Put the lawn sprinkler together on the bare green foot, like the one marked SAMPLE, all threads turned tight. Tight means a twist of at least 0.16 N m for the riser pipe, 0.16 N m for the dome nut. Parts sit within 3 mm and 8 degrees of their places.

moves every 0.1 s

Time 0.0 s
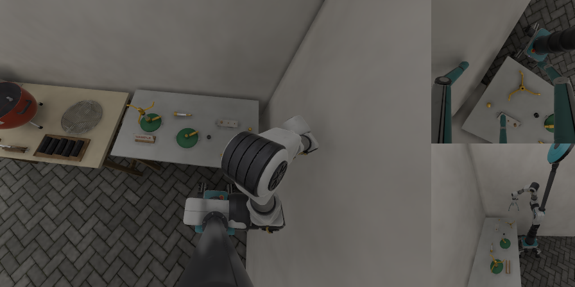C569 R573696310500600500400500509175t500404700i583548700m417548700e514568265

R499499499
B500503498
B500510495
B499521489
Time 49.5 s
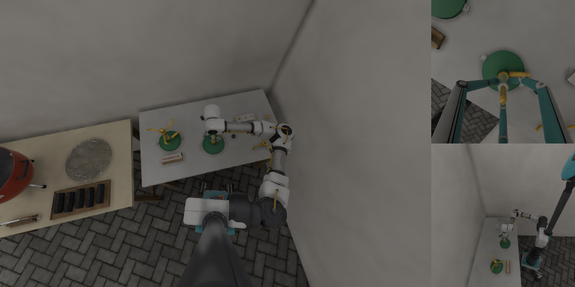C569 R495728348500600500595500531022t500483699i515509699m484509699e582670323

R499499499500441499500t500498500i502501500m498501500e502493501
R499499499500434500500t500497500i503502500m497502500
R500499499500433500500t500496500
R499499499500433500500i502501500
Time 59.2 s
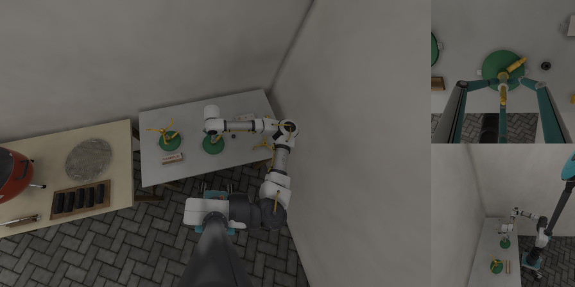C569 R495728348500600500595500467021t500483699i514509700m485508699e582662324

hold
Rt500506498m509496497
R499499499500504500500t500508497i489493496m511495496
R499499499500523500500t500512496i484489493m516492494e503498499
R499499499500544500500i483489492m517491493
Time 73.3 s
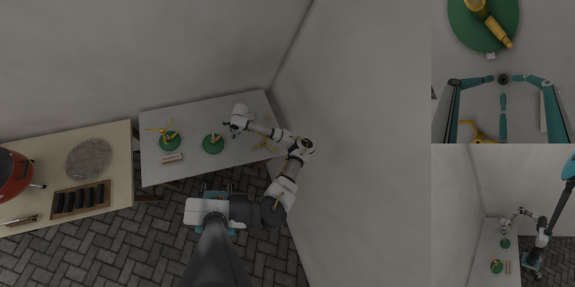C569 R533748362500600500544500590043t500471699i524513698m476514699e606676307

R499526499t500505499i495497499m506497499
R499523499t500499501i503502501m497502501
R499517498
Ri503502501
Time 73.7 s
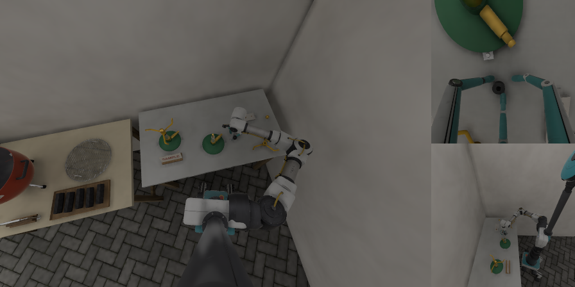C569 R533755362500600500544500590047t500470700i526515699m474515700e605680306

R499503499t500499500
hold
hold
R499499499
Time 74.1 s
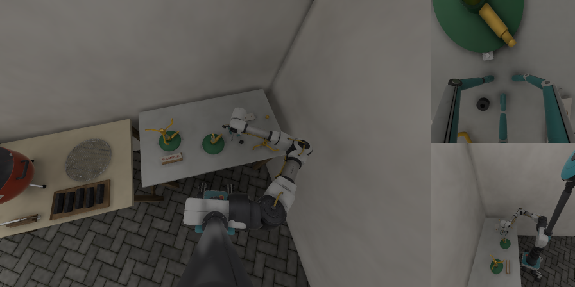C569 R533756362500600500544500590048t500469700i526515699m474515700e605680306

hold
hold
R499487499t500497500i502502500m497501500
R501475498
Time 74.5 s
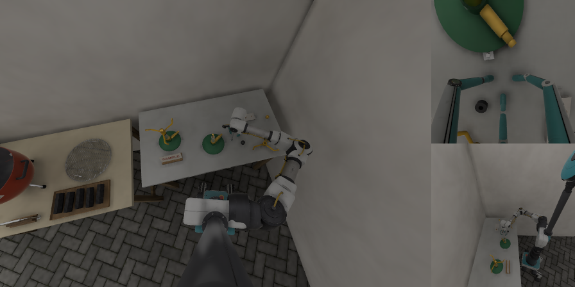C569 R533754362500600500544500590051t500468700i527516700m472516700e605680305

R508466492i502501500m498501500e513482495
R518467484
R530478475
R537490469
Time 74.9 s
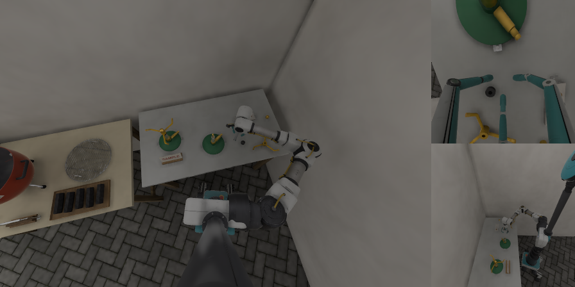C569 R541745356500600501544499590054t500467700i529517700m471516700e612675302

R531498474
R519500483
R507500492
hold
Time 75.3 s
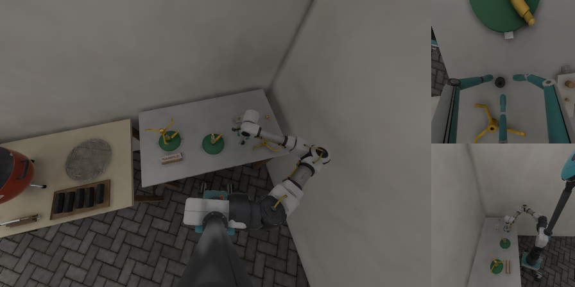C569 R547745351500600500544500590054t500467700i529517700m471516700e618674294

hold
hold
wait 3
R505503497t500502500i498499500m503499500
R509509495t500509498i489494497m511494497
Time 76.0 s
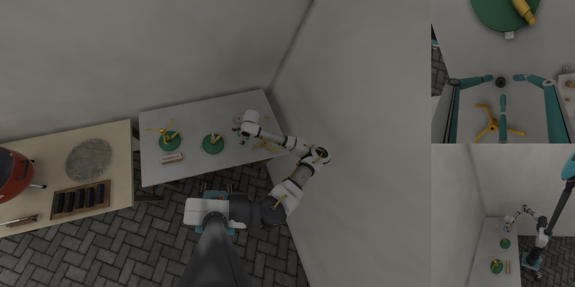C569 R547745351500600500544500590053t500467700i528516700m472516700e619674294

R510519494t500503499i497498499m503498499
R506526495t500499501i502501501m498501501
R503525497t500497501
R500519499
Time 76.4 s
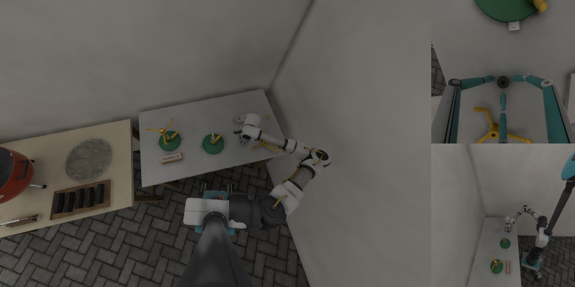C569 R550753349500600500544500590047t500470700i526515699m474515700e620677290

R499510499
R499504499
hold
hold
hold
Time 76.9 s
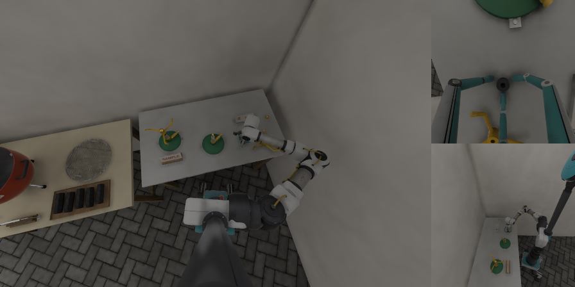C569 R550756349500600500544500590048t500470699i526515700m474515700e620678290

Rt500502500i497498500m503498500
Rt500508500i493496500m508496500
Rt500501500i498499499m502499499
Rt500506499i492495498m508496498
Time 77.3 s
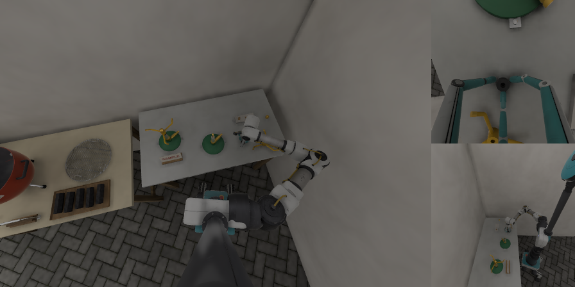C569 R550756349500600500544500590038t500474699i522513699m479512699e620678290

Rt500504500i496498500m504498500
Rm503498501
Rt500499501i501501501m499500501
Rt500503499i496497499m504497499
Rt500509497i489493496m511493496
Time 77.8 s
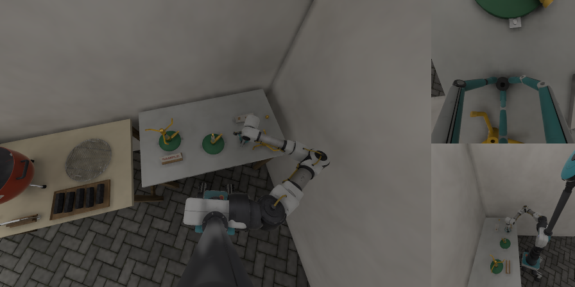C569 R550756349500600500544500590029t500478699i517510699m483510699e620678290

hold
R499496499500500501500i491495497
R499485499500500502500e505491497
R499470499501500504500e508485495
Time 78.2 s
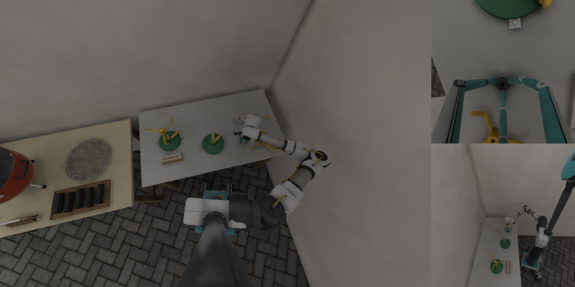C569 R550755349499600500544500590026t500479699i516510699m484509699e621678290

R494454499502500508500e512480491
R488444498502500513500e514480487
R482440498502500518500e516479483
R477440497502500521500
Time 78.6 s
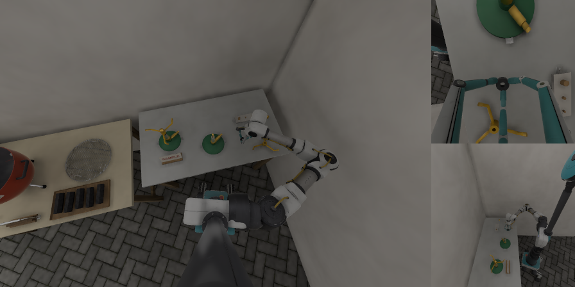C569 R546737349486599503544504590025t500480699i516510699m484509699e625671286

R472442497503500521500
R467444497503499519500
R460449497502499515500
R453454497500500511500
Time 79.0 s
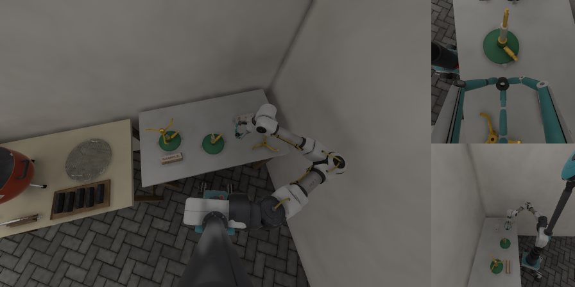C569 R534718349464593507542510590025t500480699i516510699m484509699e627666284

R446460497499500505500
R441464497499500500500e470487542
R437470497498500493500e457481553
R437475497498500488500
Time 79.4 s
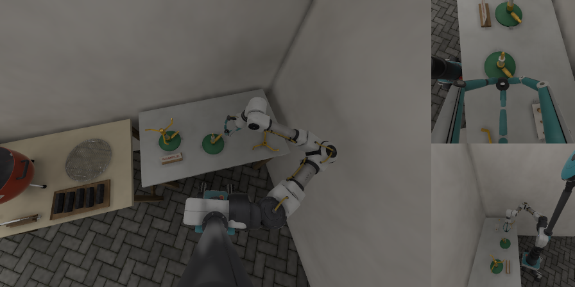C569 R517706349461592506542512590025t500480699i516510699m484509699e617662299

R442483498498500483500
R450493498498500479500
R459503498498500478500
R468510498498500478500
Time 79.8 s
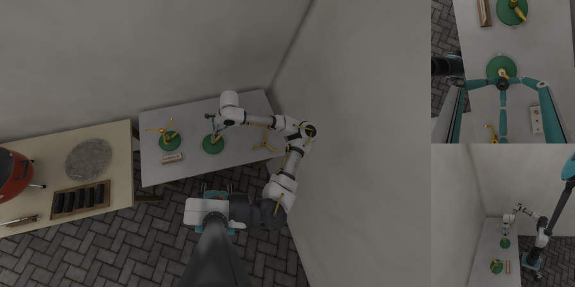C569 R498702348484599502544505590025t500480699i516510699m484509699e593652318

R480512498499500484500t500507499i492493498
R491511498500500490500
R498506499
hold
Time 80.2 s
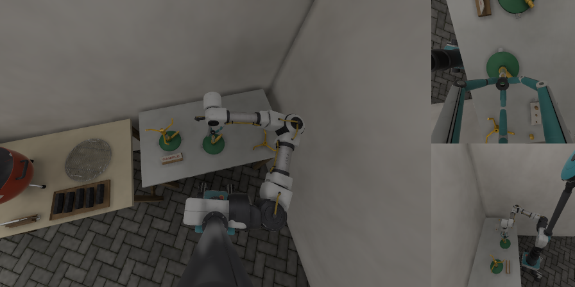C569 R495706348499600500544500590026t500479699i516509699m485509699e583650324

Rt500508498i491495497
hold
hold
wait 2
R498500499
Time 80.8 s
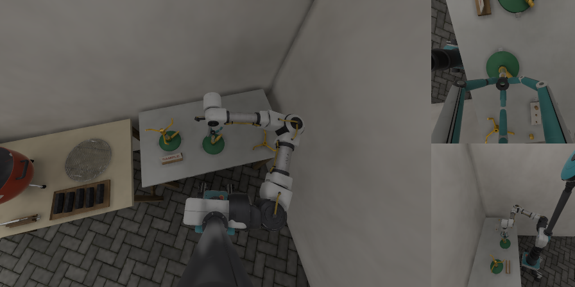C569 R495706348499600501544500590025t500479699i516509699m484509699e582650324

R498501499m508494498
R499503499
R499504499
R499505499
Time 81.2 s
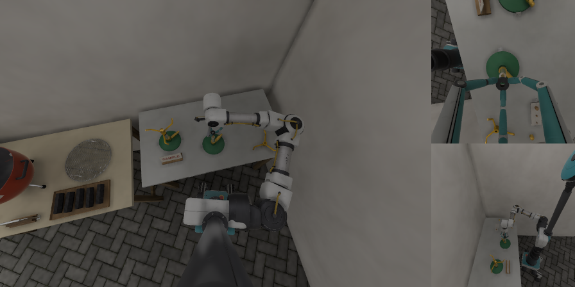C569 R495707348499600500544500590026t500479699i516509699m484509699e582650324

R499506500
R499506500
R499506499
R499506499
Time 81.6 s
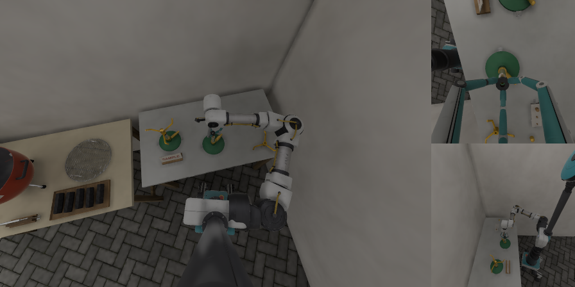C569 R495710349499600501544500590026t500479699i516509699m484509699e582652324

R499506498
R499506499
R499506499
R499506499
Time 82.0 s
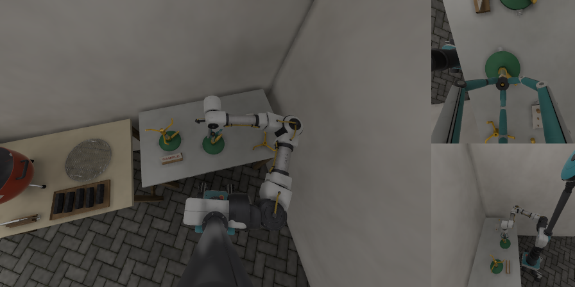C569 R495712348499600500544500590026t500479699i516509699m484509699e583653324

R499506499
R499506499
R499506499
R499506499
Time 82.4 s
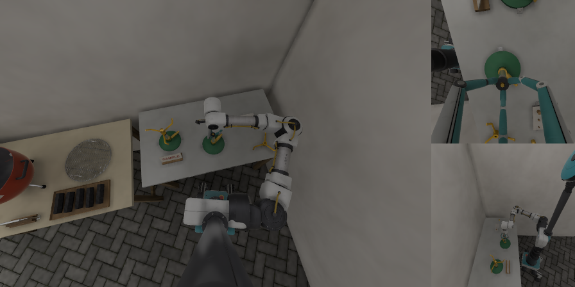C569 R495715348499600501544500590026t500479699i516509699m484509699e583655324

R499506499
R499506499m508493497
R499506499
R499505499
